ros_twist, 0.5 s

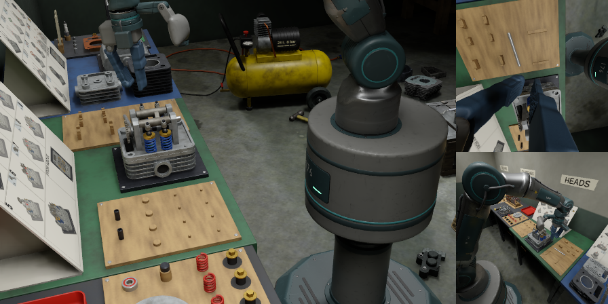R 566 -115 137, -7 5 -100, -90 43 8, 16. Base. Camera 668 1071 635, -22 -83 -51, -96 27 -4

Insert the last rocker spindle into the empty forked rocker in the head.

twist: {linear: {x: 0.063, y: -0.099, z: -0.150}, angular: {x: -0.02, y: -0.13, z: 0.97}}
gripper: {position: 0.016}
cmd_vel: {linear: {x: 0.000, y: 0.000}, angular: {z: 0.000}}
